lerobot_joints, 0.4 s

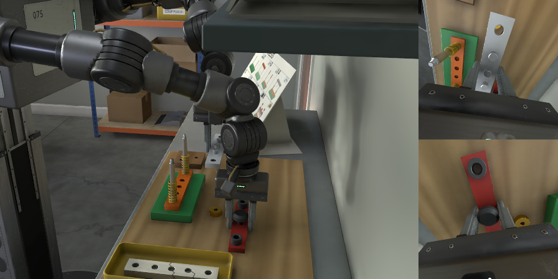R joints 89 -2 -130 40 -61 28 39, 668 -147 25, 0 0 -100, -98 -18 0, 35. L joints 103 -7 -118 71 -66 21 90, 566 -3 131, 0 0 -100, 98 19 0, 34. Torso joints 790. Base. Camera 873 -950 588, -30 87 -40, 94 33 1
{"right_j1.pos": 88.5, "right_j2.pos": -1.8, "right_j3.pos": -129.8, "right_j4.pos": 39.7, "right_j5.pos": -61.0, "right_j6.pos": 28.3, "right_j7.pos": 38.9, "right_grip.pos": 32, "left_j1.pos": 103.4, "left_j2.pos": -6.7, "left_j3.pos": -117.5, "left_j4.pos": 71.4, "left_j5.pos": -66.2, "left_j6.pos": 21.4, "left_j7.pos": 90.2, "left_grip.pos": 31, "t1.pos": 790.1, "forward.pos": 0.0, "left.pos": 0.0, "turn_left.pos": 0.0}

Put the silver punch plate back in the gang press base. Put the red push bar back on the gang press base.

{"right_j1.pos": 88.5, "right_j2.pos": -2.0, "right_j3.pos": -129.9, "right_j4.pos": 39.4, "right_j5.pos": -61.0, "right_j6.pos": 28.5, "right_j7.pos": 38.9, "right_grip.pos": 25, "left_j1.pos": 108.4, "left_j2.pos": -12.0, "left_j3.pos": -109.1, "left_j4.pos": 76.8, "left_j5.pos": -71.5, "left_j6.pos": 22.8, "left_j7.pos": 100.2, "left_grip.pos": 22, "t1.pos": 790.1, "forward.pos": 0.2, "left.pos": 0.0, "turn_left.pos": 0.0}
